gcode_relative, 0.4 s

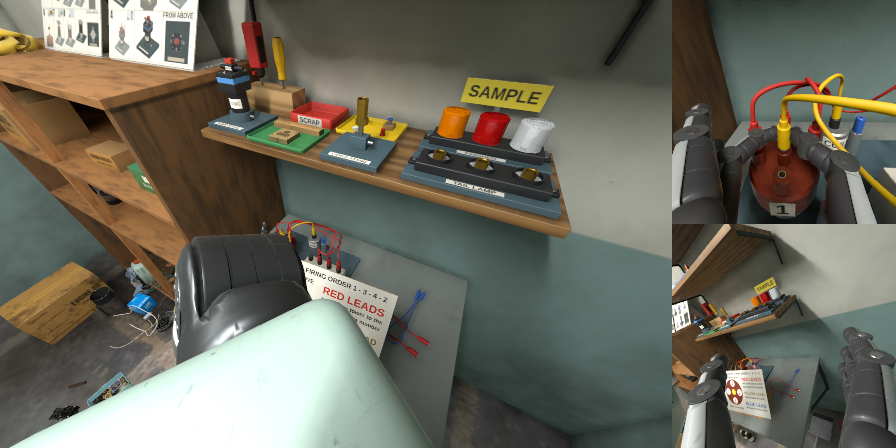R 406 -223 576, 51 86 -7, 80 -50 -34, 126, tips 0 -75 145, 23 74 147, 0 74 147, -23 74 147. L 228 757 124, 80 59 -7, 58 -81 -10, 7, tips 0 14 144, 23 -86 142, 0 -12 146, -23 -79 144. Base. Head 61 43. Camera 90 71 812, 35 64 -68, 88 -48 0

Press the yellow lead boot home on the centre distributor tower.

T1 G91 G1 X-0.6 Y-1.1 Z0.0
T2 G91 G1 X0.8 Y0.3 Z-11.9 A-2.0 B1.9 C-0.1 S0.0
